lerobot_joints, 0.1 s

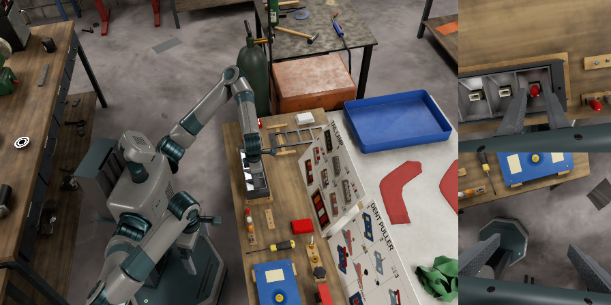R joints 148 48 -101 100 -45 115 -122, 416 -299 347, 0 0 -100, 0 -100 0, 128. L joints 133 44 -120 124 116 -76 91, 470 217 68, 0 0 -100, 38 -92 0, 30. Torso joints 528. Base. Camera 805 -856 1541, -25 62 -75, 96 26 -11
{"right_j1.pos": 148.3, "right_j2.pos": 48.3, "right_j3.pos": -100.7, "right_j4.pos": 99.8, "right_j5.pos": -44.5, "right_j6.pos": 115.0, "right_j7.pos": -121.8, "right_grip.pos": 100, "left_j1.pos": 133.0, "left_j2.pos": 43.7, "left_j3.pos": -120.1, "left_j4.pos": 124.1, "left_j5.pos": 116.4, "left_j6.pos": -75.8, "left_j7.pos": 91.3, "left_grip.pos": 24, "t1.pos": 528.2, "forward.pos": 0.0, "left.pos": 0.0, "turn_left.pos": 0.0}

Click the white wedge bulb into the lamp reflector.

{"right_j1.pos": 148.3, "right_j2.pos": 48.3, "right_j3.pos": -100.7, "right_j4.pos": 99.8, "right_j5.pos": -44.5, "right_j6.pos": 115.0, "right_j7.pos": -121.8, "right_grip.pos": 100, "left_j1.pos": 133.1, "left_j2.pos": 43.6, "left_j3.pos": -120.0, "left_j4.pos": 124.0, "left_j5.pos": 116.7, "left_j6.pos": -76.0, "left_j7.pos": 91.3, "left_grip.pos": 24, "t1.pos": 528.1, "forward.pos": 0.0, "left.pos": 0.1, "turn_left.pos": 0.0}
